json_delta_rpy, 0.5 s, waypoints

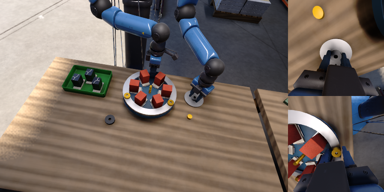R 303 80 94, 0 -1 -100, -98 18 0, 40. L 418 310 23, 0 0 -100, -81 -59 0, 35. Base. Camera 837 -37 673, -54 9 -83, 4 100 8

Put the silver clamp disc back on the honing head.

{"right": {"position": {"x": 1.4, "y": -1.0, "z": 49.4}, "rotation": {"roll": 0.1, "pitch": 0.0, "yaw": 1.0}}, "left": {"position": {"x": 0.5, "y": -1.5, "z": 71.0}, "rotation": {"roll": 0.0, "pitch": 0.0, "yaw": -0.5}, "grip": 0.27}}
